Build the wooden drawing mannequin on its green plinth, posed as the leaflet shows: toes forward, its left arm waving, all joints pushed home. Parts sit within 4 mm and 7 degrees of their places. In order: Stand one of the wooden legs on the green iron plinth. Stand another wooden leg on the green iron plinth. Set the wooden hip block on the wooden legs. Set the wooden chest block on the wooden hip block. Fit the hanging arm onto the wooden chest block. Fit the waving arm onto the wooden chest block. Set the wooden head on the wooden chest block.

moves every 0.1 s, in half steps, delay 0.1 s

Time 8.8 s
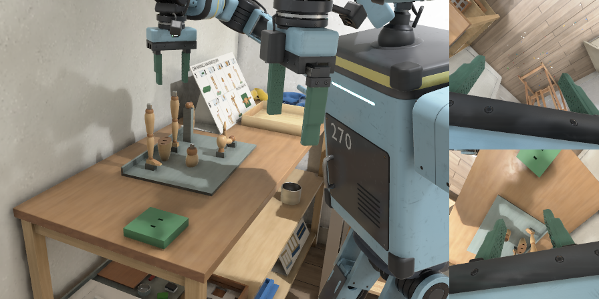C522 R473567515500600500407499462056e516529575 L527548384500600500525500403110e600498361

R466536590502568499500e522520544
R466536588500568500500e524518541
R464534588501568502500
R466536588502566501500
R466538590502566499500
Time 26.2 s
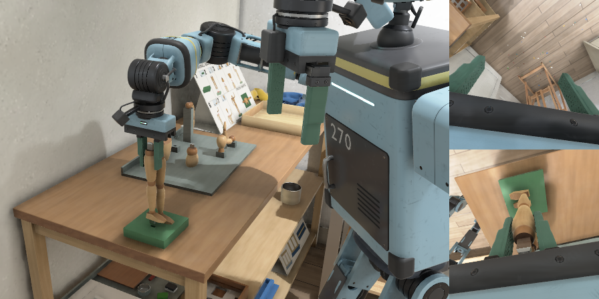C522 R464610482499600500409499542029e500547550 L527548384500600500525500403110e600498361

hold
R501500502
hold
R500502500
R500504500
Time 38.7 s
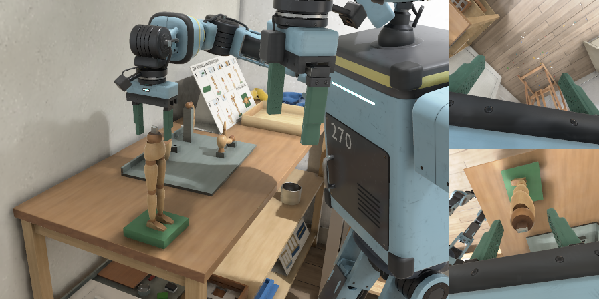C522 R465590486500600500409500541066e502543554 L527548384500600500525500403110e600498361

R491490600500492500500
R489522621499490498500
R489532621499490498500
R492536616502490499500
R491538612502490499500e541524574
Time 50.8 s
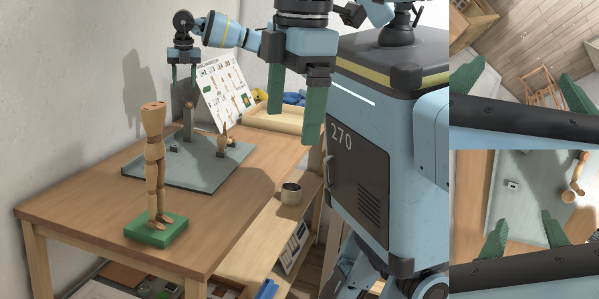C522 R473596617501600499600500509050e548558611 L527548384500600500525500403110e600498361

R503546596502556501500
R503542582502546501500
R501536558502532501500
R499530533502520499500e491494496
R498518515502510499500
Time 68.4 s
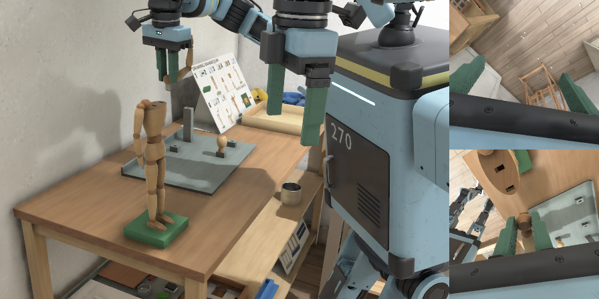C522 R472562500501600505417499556023e511527564 L527548384500600500525500403110e600498361

R485502460498476501500
R493506481498488501500
hold
hold
hold
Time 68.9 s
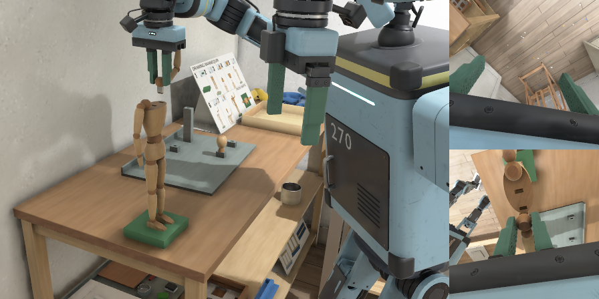C522 R469562493500600504409499542023e508527555 L527548384500600500525500403110e600498361

hold
R502510499
R502518499
R500520500
R500516500
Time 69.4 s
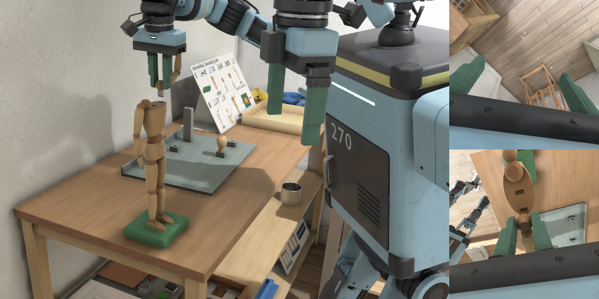C522 R469565493500600504409498542023e507528555 L527548384500600500525500403110e600498360

R500510500
hold
hold
R502502499
R502504499
R500508500
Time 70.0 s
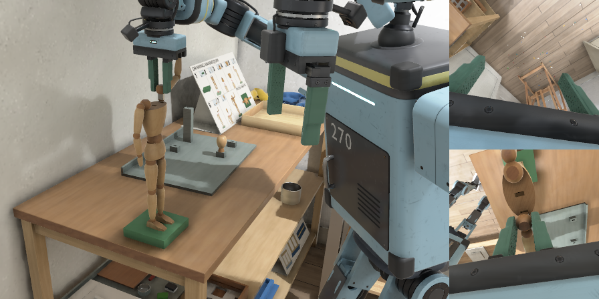C522 R470567493500600504409499542023e507529556 L527548384500600500525500403110e600498360

R500510500
R500514500
R500518500
R500520500
R500518500
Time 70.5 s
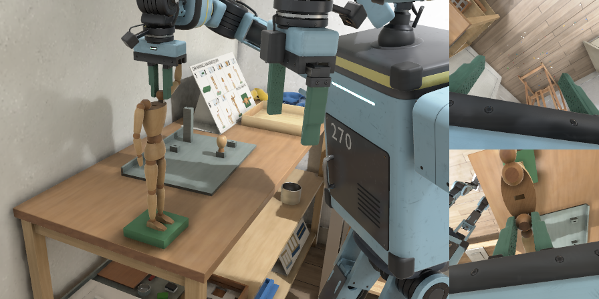C522 R470571493500600504409499542023e506531557 L527548384500600500525500403110e600498360

R500510500
R500504500
hold
hold
R500502500
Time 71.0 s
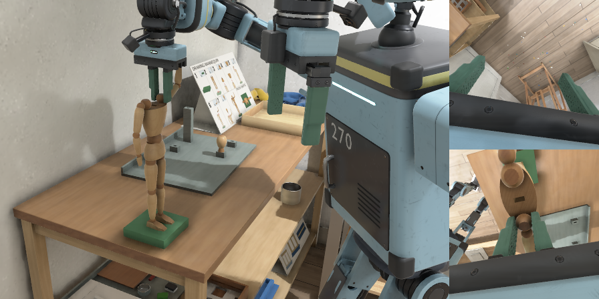C522 R470572493500600504409498542023e506532557 L528548384500600500525500403110e600498360

R502500499502500499528
hold
R500500500
hold
R500494500
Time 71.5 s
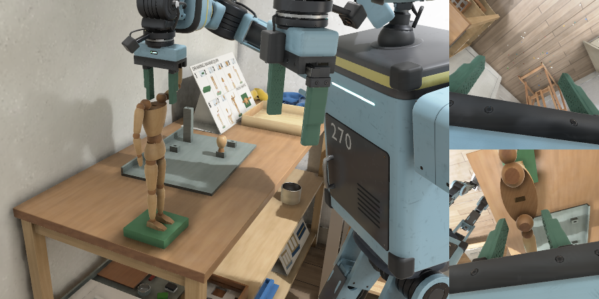C522 R470572493500600505409498542051e506531557 L527548384500600500525500403110e600498360

R500472500
R494450502498500501510
R461450517
R425460537500504500500
R407474556500510500500
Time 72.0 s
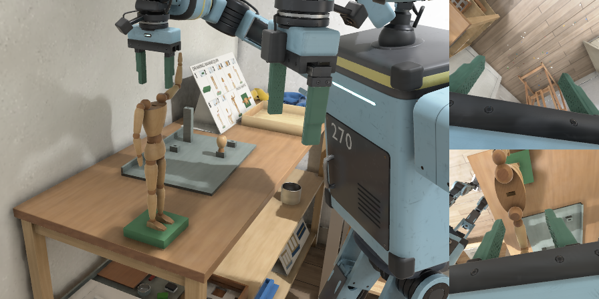C522 R464562496500600504410498543061e507529555 L528548384500600500525500403110e600498361

R408484572500516500500
R418496588501522502500
R432506601501526502500
R449520611499532502500e502510532
R463530616499536502500
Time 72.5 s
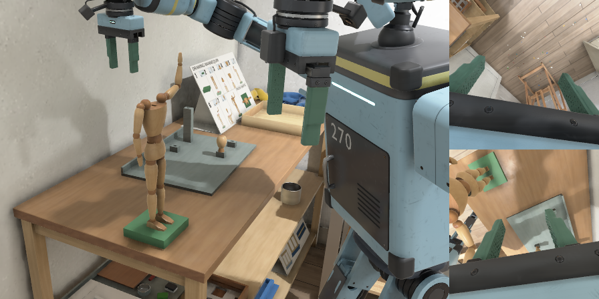C522 R442560519501600503420499559061e505530552 L527548384500600500525500403110e600498361

R475538616501538502500
R489546615500540500500
R501550613500540500500
R511552611500540500500
R518556607501540502500
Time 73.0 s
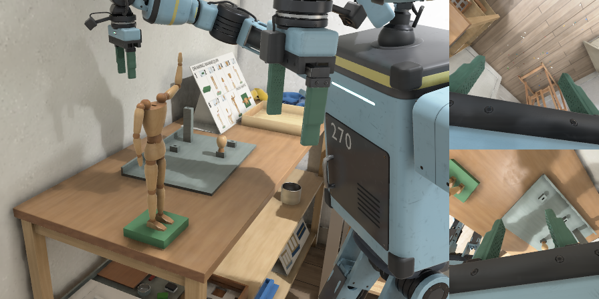C522 R439572550501600501447500585061e509536569 L527548384500600500525500403110e600498360

R526560605501538502500
R535562600500538500500
R542562596498538501500
R547564591498538501500
R555566589500538500500
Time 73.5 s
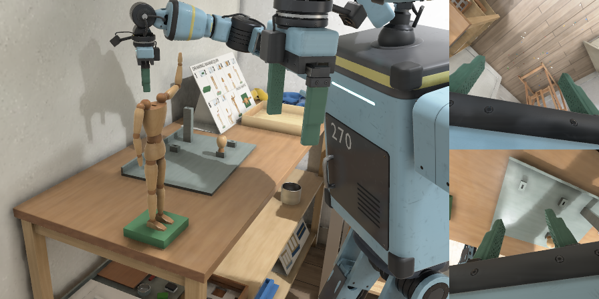C522 R448589578501600500482500598061e521546591 L527548384500600500525500403110e600498360

R562566583500536500500
R568568577501534502500
R574568569500532500500
R581568561500530500500
R588566551500528500500
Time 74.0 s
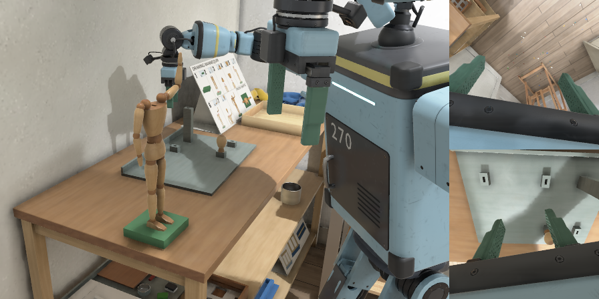C522 R467608599500600500515500599061e541557608 L527548384500600500525500403110e600498360

R596566541500524500500
R598562527500520500500e599544529 Le498500501
R602558516500518500500e601546521
R596550501498512501500e594540512
R586542496499508498500e580526505
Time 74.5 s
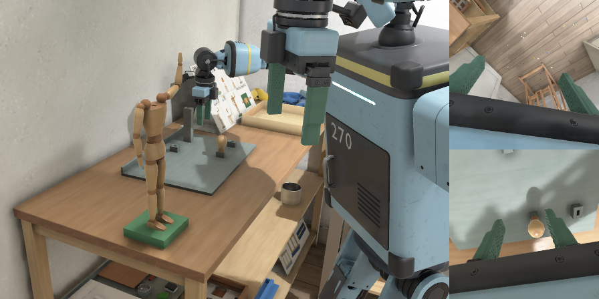C522 R493625608499600500535500594061e568569617 L527548384500600500525500403110e600498360

R566528491e558518501
R545516490e543516499
R521508494
R506504498
hold
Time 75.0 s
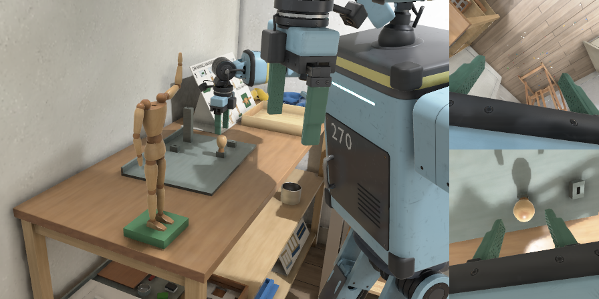C522 R506631606500600500537500593061e583574617 L528548384500600500525500403110e600498360

hold
R502522499
R502544499
R502552499501500502500
R500548500501500502460
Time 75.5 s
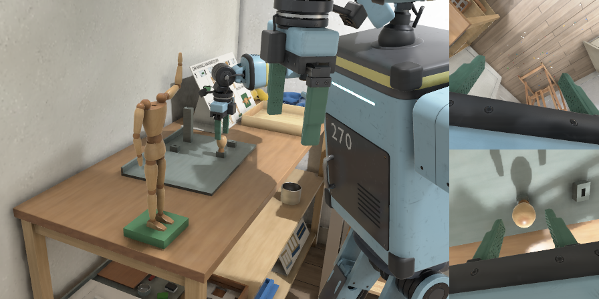C522 R507637605500600500537500593061e582574617 L527548384500600500525500403110e600498360

R500532500500500500460
R500514500500500500460
R500504500500500500460
R500502500498500501490
R500502500498500501490e504508499
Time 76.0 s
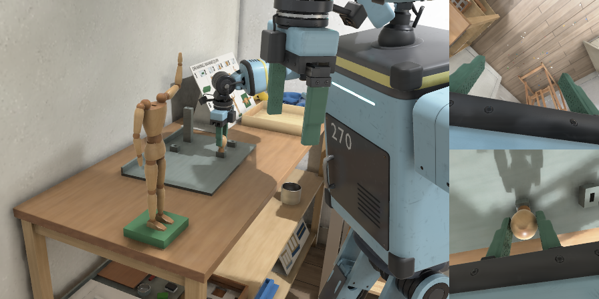C522 R507643605500600500537500593035e581573617 L528548384500600500525500403110e600498360

R500500500500500500490
R499494498
R499484498
R500472500
R500464500
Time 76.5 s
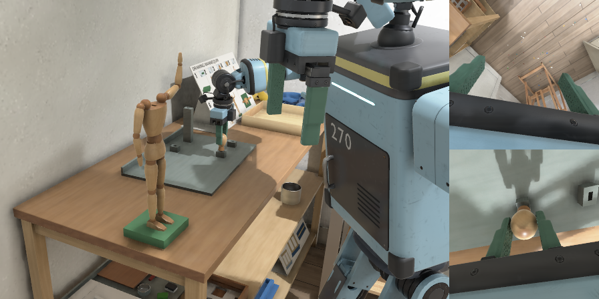C522 R506641605500600500537500593035e582574617 L527548384500600500525500403110e600498360

R500462500
R500468500
R500482500
hold
hold
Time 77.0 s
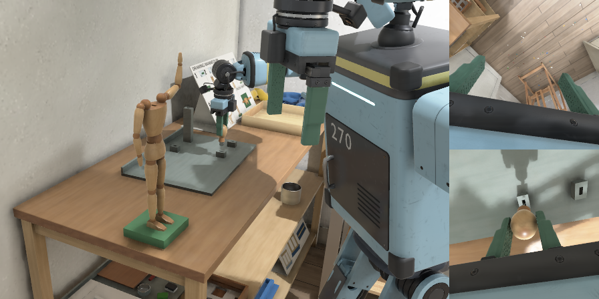C522 R507633605500600500537500593035e583573617 L527548384500600500525500403110e600498360

hold
R480484501e484502500
R457464501
R440446491
R431434475
R428426455
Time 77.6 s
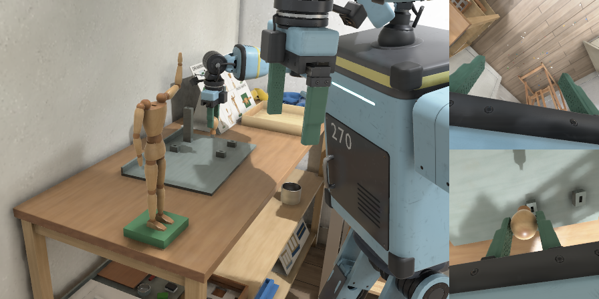C522 R497624604500600500537500593035e575571617 L527548384500600500525500403110e600498360

R431424442502502501500
R436426430
R440428423500502500500
R443430420
R448434415
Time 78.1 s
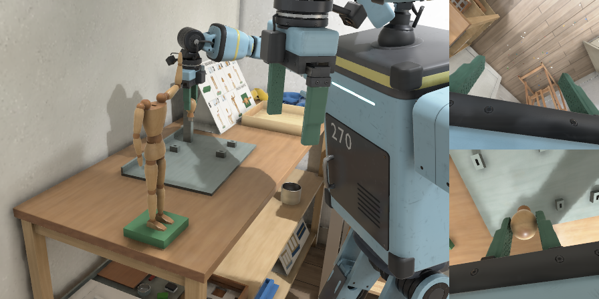C522 R479604586500600500538500592035e553562613 L527548384500600500525500403110e600498360

R453434411e427452460
R455436409500502500500e432446454
R458436406
R461442403500502500500
R463440400
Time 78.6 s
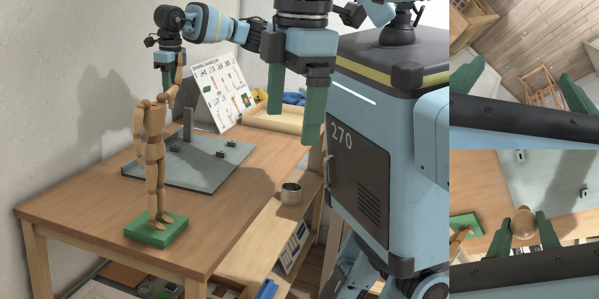C522 R466586561500600501539500592035e532549601 L527548384500600500525500403110e600498361

R467442399
R473444398
R474446397500502500500
R478446394e459456418
R481448391e464458412
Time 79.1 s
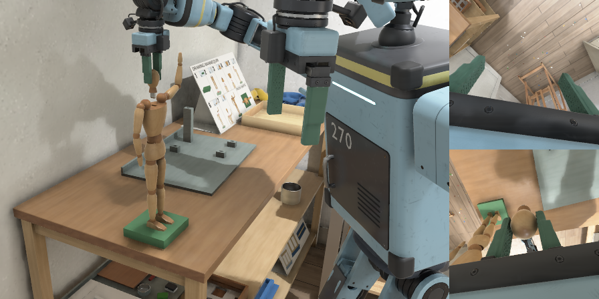C522 R458570533500600500541500591035e516537582 L527548384500600500525500403110e600498361

R487450392499502502500e470462413
R493452390
R503458389500502500500
R516468390
R530478403
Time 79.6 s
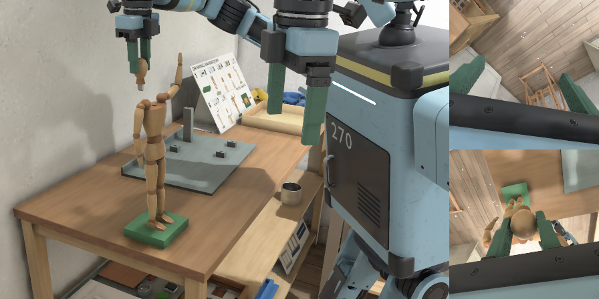C522 R456557502500600500542500591035e508527556 L527548384500600500525500403110e600498361

R541488421
R542498449
R536504474
R520506490
hold
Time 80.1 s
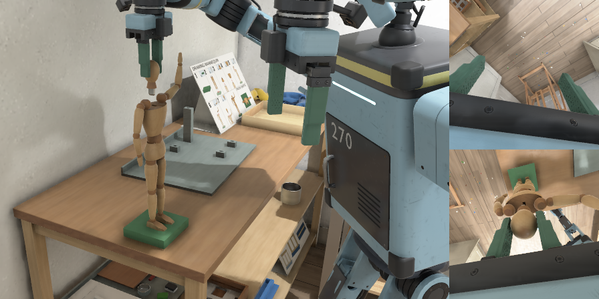C522 R466556486499600500542500591035e507524547 L528548384500600500525500403110e600498361

hold
hold
R502510499500502500500
R502520499498504501500
R500522500
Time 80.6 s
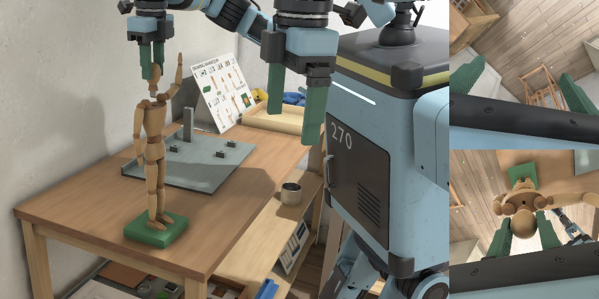C522 R466557486500600500543500590035e507525547 L528548384500600500525500403110e600498361

R500516500500502500500
hold
R500502500
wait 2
R500502500
R500504500
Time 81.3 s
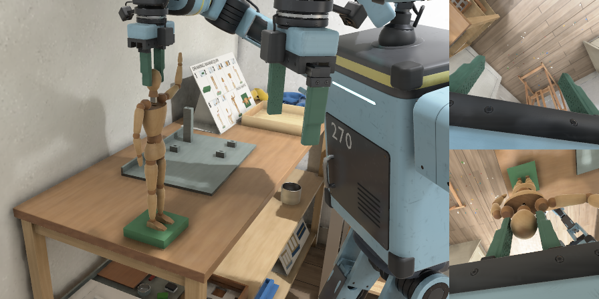C522 R466560486500600500544500590035e507526549 L527548384500600500525500403110e600498361

R500508500
R501512502
R501516502
R500518500
R500520500
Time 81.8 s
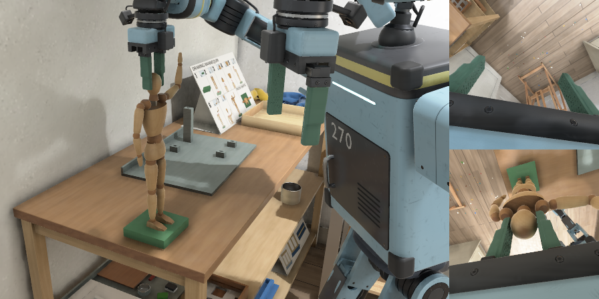C522 R466563486500600500544501590035e506527550 L527548384500600500525500403110e600498360

R500518500
hold
hold
R500504500
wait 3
R500502500500500500525
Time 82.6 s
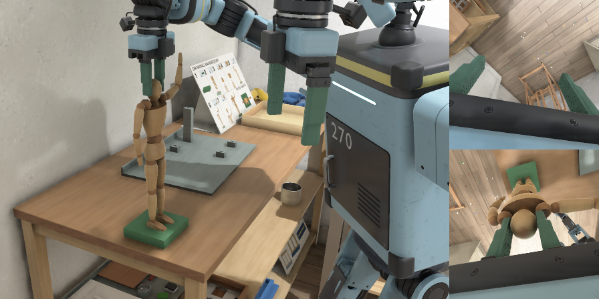C522 R466566486500600499544501590035e506529550 L527548384500600500525500403110e600498360

hold
R500500500
hold
R500494500
R500478500
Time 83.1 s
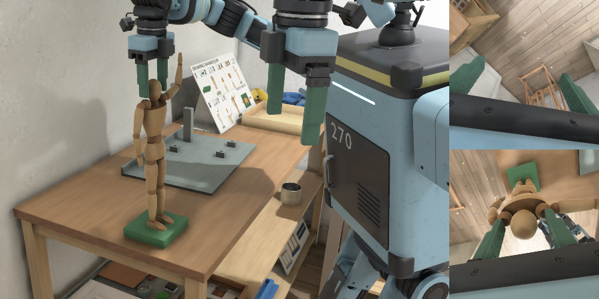C522 R466566486499600499544501590060e506529551 L527548384500600500525500403110e600498361

R502460501
R516444506e516466500
R535440515e521466515
R559452528
R580470535e532472556
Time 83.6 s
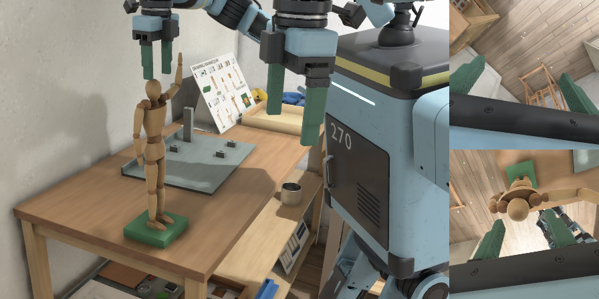C522 R470555488499600499544501590060e509523551 L527548384500600500525500403110e600498360

R587484539e540470566
R589492538
R582498536
R568504531
R549510522
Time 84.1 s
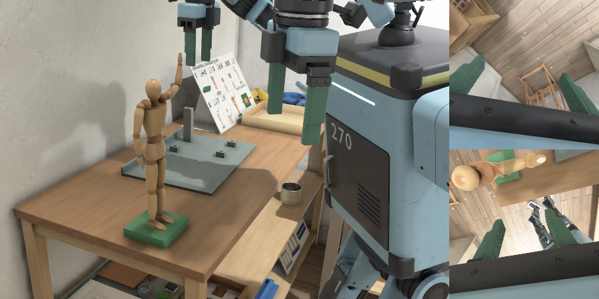C522 R493550498499600500544501590060e518518567 L528548384500600500525500403110e600498360

R533512514
R516508506
hold
hold
hold
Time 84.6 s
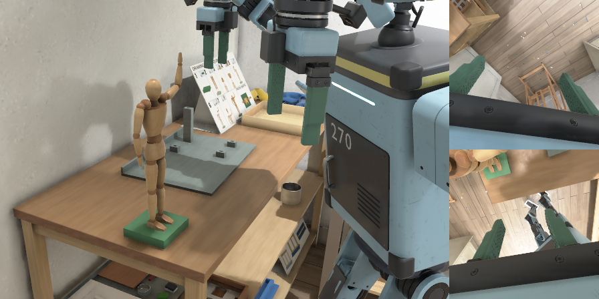C522 R501552501499600499544501590060e520519573 L527548384500600500525500403110e600498360

hold
hold
hold
hold
hold
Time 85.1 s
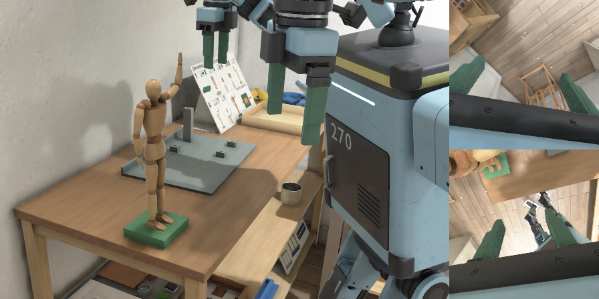C522 R501552501499600500544501590060e520519573 L527548384500600500525500403110e600498360

hold
hold
hold
hold
hold
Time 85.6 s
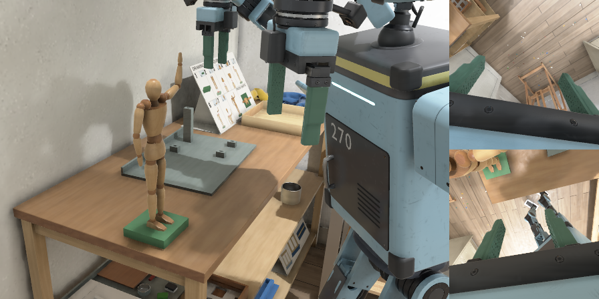C522 R501552501499600500544501590060e520519573 L527548384500600500525500403110e600498360

done
